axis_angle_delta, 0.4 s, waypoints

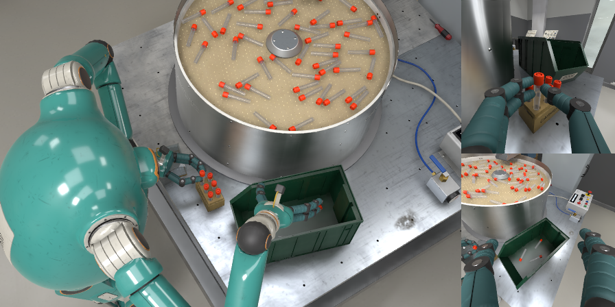R 459 -227 1105, 65 50 -57, 68 -71 15, 126, tips 0 -75 146, 12 74 147, -12 74 147. L 331 57 798, 78 -62 -10, -62 -79 3, 8, tips 0 12 146, 12 -14 147, -12 -12 147. Base. Camera 13 -798 2522, 22 45 -87, 93 -37 4

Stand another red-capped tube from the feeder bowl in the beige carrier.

right position: 0.0 0.0 0.0
left position: 0.0 0.1 -1.1; rotation: -0.78 -0.27 0.57 0.9; gripper: 0.0; thumb: 0.0 -1.1 -0.5; index: 0.0 1.0 -0.4; middle: 0.0 0.8 -0.3
